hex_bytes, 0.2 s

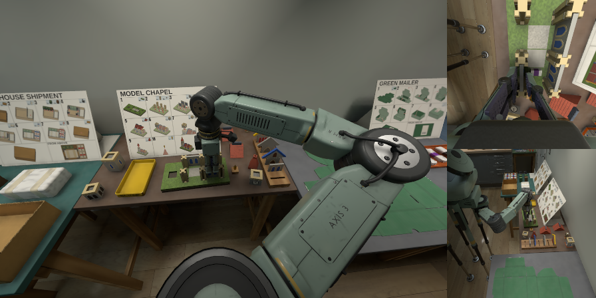R -43 417 359, -1 100 0, -15 0 99, 16. Base. Head -5 43. Camera 1347, 0 68 73, 100 0 0

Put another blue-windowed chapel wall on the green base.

8007FF7DB800800800D2D800800800800800
